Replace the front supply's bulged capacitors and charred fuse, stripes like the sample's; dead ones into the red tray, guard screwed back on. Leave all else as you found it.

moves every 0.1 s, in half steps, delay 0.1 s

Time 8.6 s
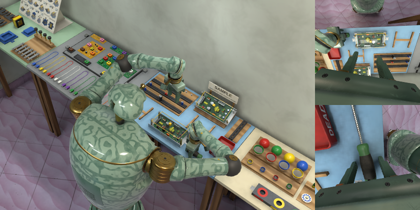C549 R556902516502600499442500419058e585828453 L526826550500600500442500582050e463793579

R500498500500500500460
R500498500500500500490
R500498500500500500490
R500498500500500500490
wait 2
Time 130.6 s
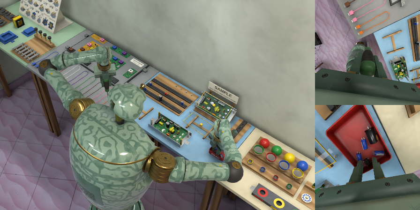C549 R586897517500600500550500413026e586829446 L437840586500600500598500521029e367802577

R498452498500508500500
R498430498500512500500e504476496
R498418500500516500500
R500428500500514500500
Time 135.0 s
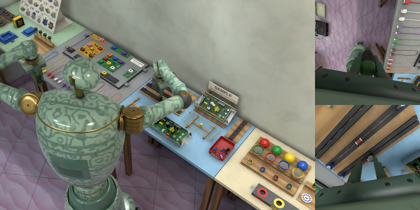C549 R511888615500600500542500409032e538827549 L343840595500600500576500565029e286802554

R517498487
R513498489
hold
hold
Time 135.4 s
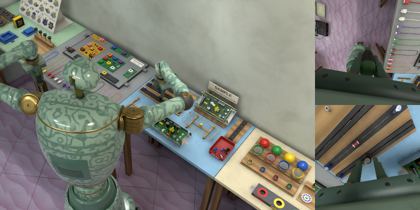C549 R513888613500600501543500410032e540827546 L343840595500600500576500565029e286802554

hold
R500512500
R500524500
R500528498
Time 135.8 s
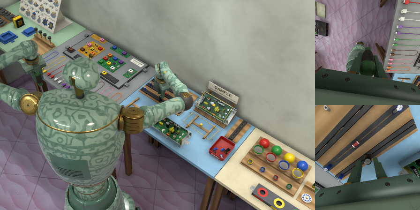C549 R513890613500600500543500410032e540827546 L343840595500600500576500565029e286802554

R500522498
R500510500
R500502500
hold
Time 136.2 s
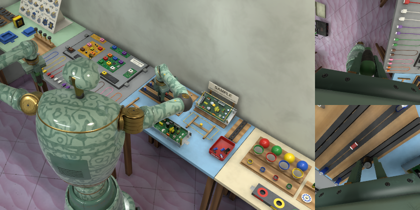C549 R513894613500600500543500410032e539830546 L343840595500600500576500565029e286802554

R500500498500500500468
hold
hold
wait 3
R500480500
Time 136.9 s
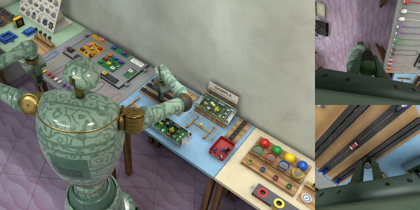C549 R513894613500600500543500410020e539830546 L343840595500600500576500565029e286802554

R500456496
R501436484
R502428466
R503452434
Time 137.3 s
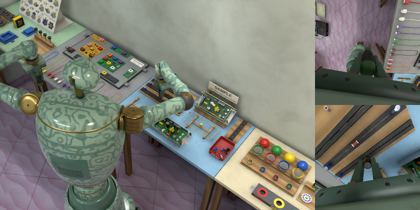C549 R513886612500600501543500410020e541826545 L343840595500600500576500565029e286802554

R503482406
R505498393
R504502391
R505502393
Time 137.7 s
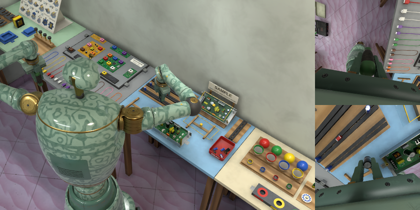C549 R513879597501600501543501410020e550822530 L343840595500600500576500565029e286802554

R504502391496498500500
R504502389
R505506393
R504522414
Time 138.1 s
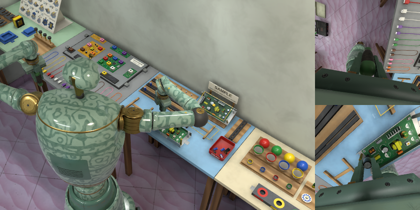C549 R514880570500600500544500410020e555819510 L343840595500600500576500565029e286802554

R504540438
R501548464
R501544488
R500526498
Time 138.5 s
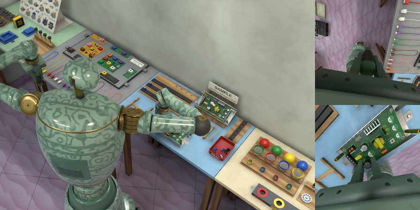C549 R515887556500600500544500410020e555817498 L343840595500600500576500565029e286802554

R500508500
hold
hold
R504500496
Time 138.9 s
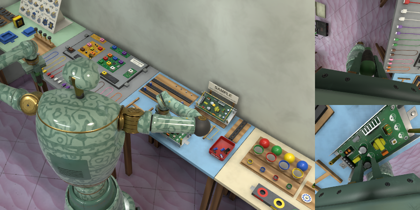C549 R515891556500600499544500410020e555818499 L343840595500600500576500565029e286802554

R507500491
R509500487
R509500489
hold
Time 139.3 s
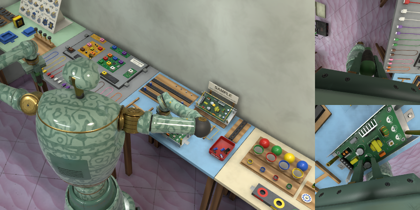C549 R516891554500600500544500410020e555817497 L343840595500600500576500565029e286802554

R502500498
hold
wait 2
R500502500
R500504500
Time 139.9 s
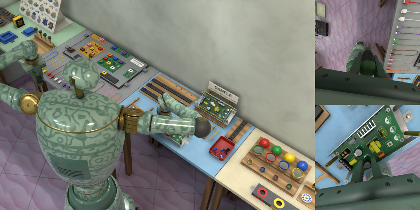C549 R517891554500600499544499410020e555816496 L343840595500600500576500565029e286802554

R500504498
R500506498
R500506500
R500506500
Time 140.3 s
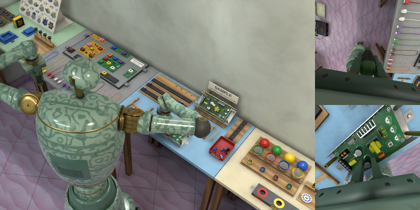C549 R517892553500600499544500410020e555816496 L343840595500600500576500565029e286802554

R500508500
R500510500
R500512498
hold
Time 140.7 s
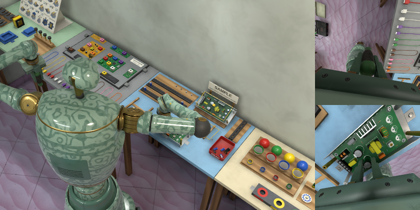C549 R517893554500600499544499410020e555817496 L343840595500600500576500565029e286802554

hold
R500514500
R500518500
R500516498
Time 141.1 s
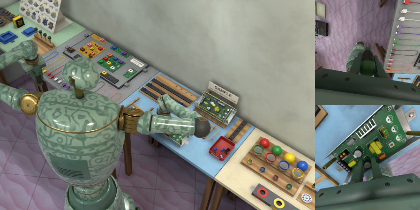C549 R517894554500600500544500410020e555817497 L343840595500600500576500565029e286802554

R500514498
R500510498
R500506498
hold
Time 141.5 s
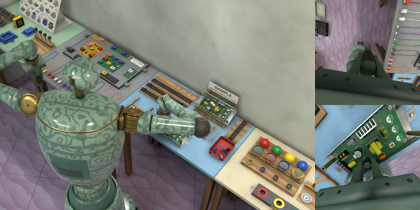C549 R517894554500600500544500410020e555817496 L343840595500600500576500565029e286802554

R500504498
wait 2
R500502498
R500498498
hold
R500498498500500500510
hold
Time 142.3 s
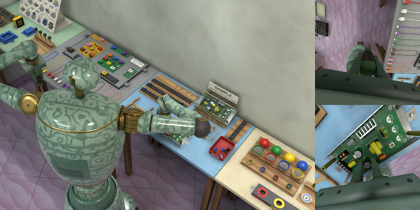C549 R517894554500600500544500410020e555817496 L343840595500600500576500565029e286802554

hold
hold
R500498500
R500492500
R500484500
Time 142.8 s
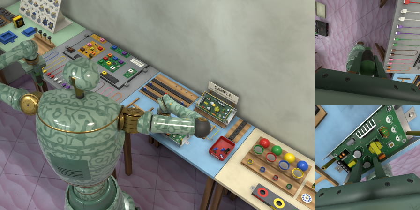C549 R517894553500600500544500410030e555817496 L343840595500600500576500565029e286802554

R500476500
R502470502
R509462515500506500500
R516460533500514502500
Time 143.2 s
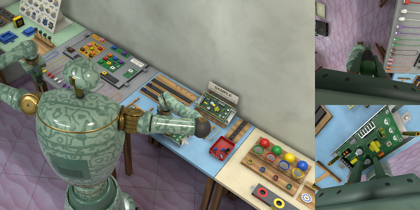C549 R517888554500600500543500410030e555816495 L343840595500600500576500565029e286802554

R530476558500524502500
R542492577500532500500
R544498585500534500500
R544498587500534500493
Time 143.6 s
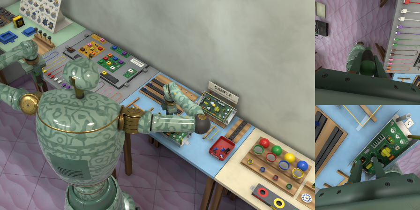C549 R525883568499600500524500403030e555817502 L343840595500600500576500565029e286802554

R544500587500534500500
R544500585502534498500
R544498585502534498500
R546500585502534498500
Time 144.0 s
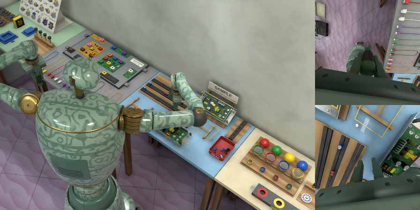C549 R534883587499600499499499400023e554822516 L343840595500600500576500565029e286802554

R544506583502532498500
R539512571502528500500
R525524548502518500500
R512532521502508498500
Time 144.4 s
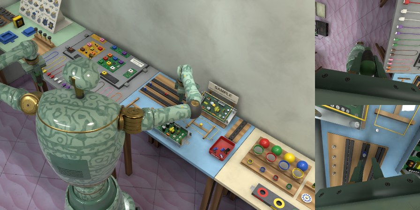C549 R543885602499600500478499402023e549825530 L343840595500600500576500565029e286802554

R504522506
R502508500
hold
hold
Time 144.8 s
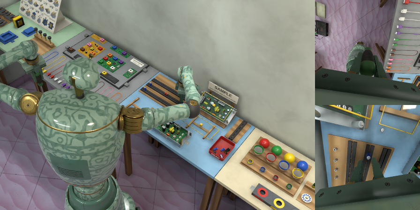C549 R544889605499600500474500403023e548827533 L343840595500600500576500565029e286802554

R506506494
R511516489
R511520489
R508520493
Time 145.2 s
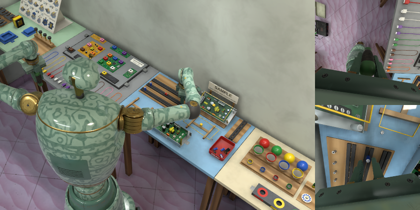C549 R545891604500600500475500403023e548827532 L343840595500600500576500565029e286802554

R502518498
R500514500
R500508498
R500502498
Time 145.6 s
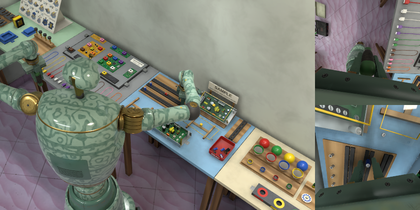C549 R546895603500600500475500403023e548829532 L343840595500600500576500565029e286802554

hold
R500500500500500500477
hold
hold
hold
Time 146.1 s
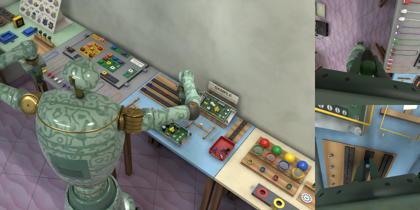C549 R546896603500600500475500403012e548829532 L343840595500600500576500565029e286802554

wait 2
R500482498
R500460498
R499438490
R496430478
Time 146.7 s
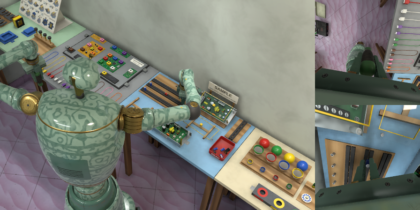C549 R547892603500600501475500403011e548827531 L343840595500600500576500565029e286802554

R496448448
R494474416498498500500
R493492402
R493498400
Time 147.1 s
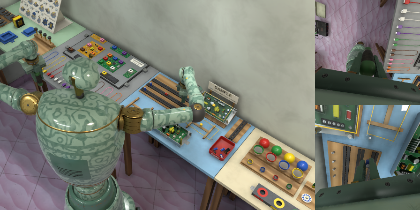C549 R545881592500600501475501403011e553821520 L343840595500600500576500565029e286802554

R491502398
R491502398498498500500
R493500398
R493500398498498502500
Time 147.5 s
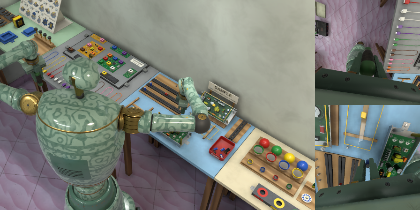C549 R543881571500600500476500403011e555816500 L343840595500600500576500565029e286802554

R493502400
R493508404
R493524424e482474441
R494542446500498500500e488490467
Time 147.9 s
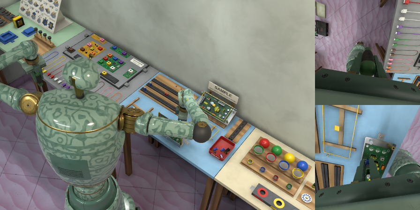C549 R542881549500600500477500403011e552806480 L343840595500600500576500565029e286802554

R500546474e497498488
R501540490e502504506
R500524498e503508512
hold
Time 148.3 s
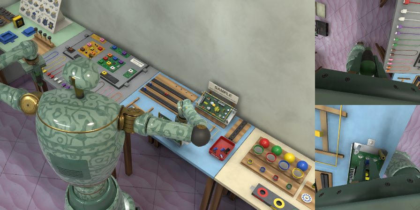C549 R541890542500600500478500402011e551805477 L343840595500600500576500565029e286802554

R500498500500500500500
hold
hold
R500504500500504500500
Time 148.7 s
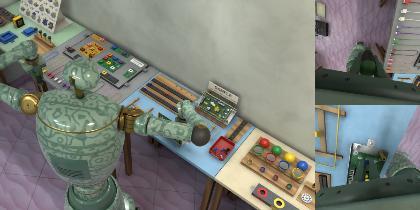C549 R541891542500600500478500403011e551806477 L343840595500600500576500565029e286802554

R500506500500508500500
R500506500
R500506500
R500506500
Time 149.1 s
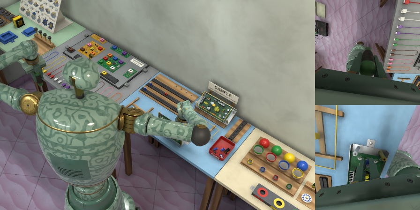C549 R541892542500600500474499403011e551806477 L343840595500600500576500565029e286802554

R500506500
R500506500
R500508498
R500510500
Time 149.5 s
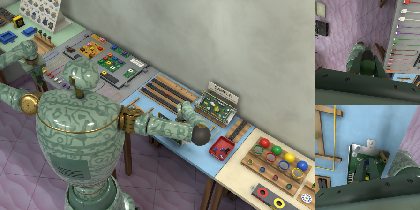C549 R541894542499600499474499403011e552807478 L343840595500600500576500565029e286802554

R500510500
hold
hold
R500512500
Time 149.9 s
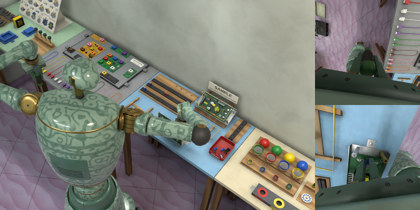C549 R541895542500600500474499403011e552807479 L343840595500600500576500565029e286802554

R500516498
R500516498
hold
R500506500
R500502500
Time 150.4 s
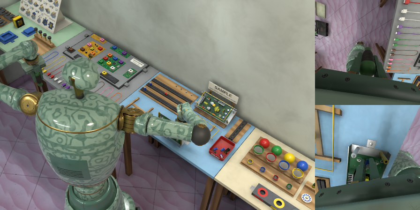C549 R541895542500600500474500403011e552807479 L343840595500600500576500565029e286802554

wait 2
R500500500
R500498500
hold
R500498500500500500510
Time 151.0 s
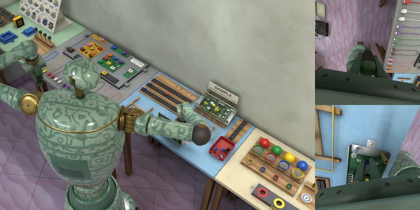C549 R541895542500600499474499403011e552807479 L343840595500600500576500565029e286802554

R500498500500500500506
hold
hold
R500498498
R500490498
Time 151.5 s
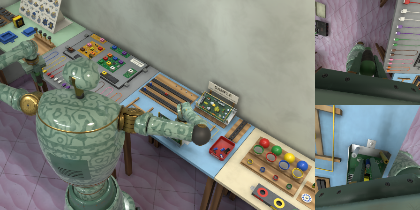C549 R541895542500600499474499403017e552807479 L343840595500600500576500565029e286802554

R500482498
R500474500
R498466502
R491456515500496500500
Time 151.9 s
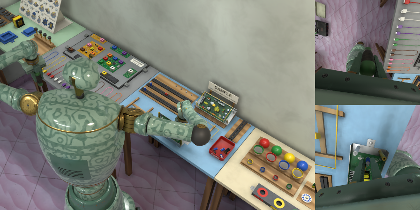C549 R541891542500600500474499403017e551806477 L343840595500600500576500565029e286802554

R480454531500492500500
R466470557500488500500
R455490577500484500500
R452500588500482500500
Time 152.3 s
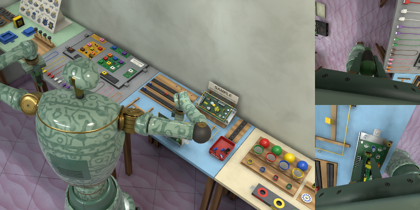C549 R535883551500600500482500402017e553808482 L343840595500600500576500565029e286802554

R450500588500480500505
R448498586500480500500
R448498586500480500500e493534601
R450498586502480500500
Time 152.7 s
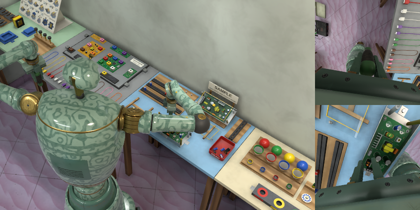C549 R524883571500600499497499400022e555819504 L343840595500600500576500565029e286802554

R452498586502482500500
R450500584502482500500
R450500586502480500500
R450498588502480500500
